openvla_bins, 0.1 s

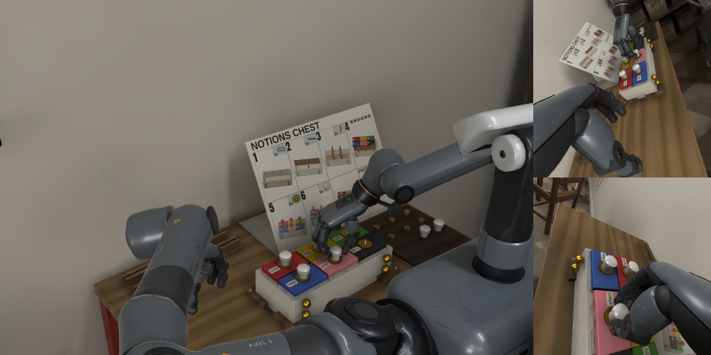R 155 161 1356, 0 86 50, -100 4 -6, 21, tips 16 27 123, 25 64 125, 6 65 125, -13 41 58. L -111 208 1095, 0 86 51, -43 45 -78, 66, tips 17 -6 124, 27 -88 125, 6 -88 125, -13 -40 67. Base. Camera 936, 0 -87 -50

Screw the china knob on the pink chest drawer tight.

127 129 128 128 148 140 16 128 128 128 128 128 128 128 128 128 128 128 128 128 128 128 128 128 128 175 128 128 128 128 128 128 128 128 128 128 128 128 128 128 128
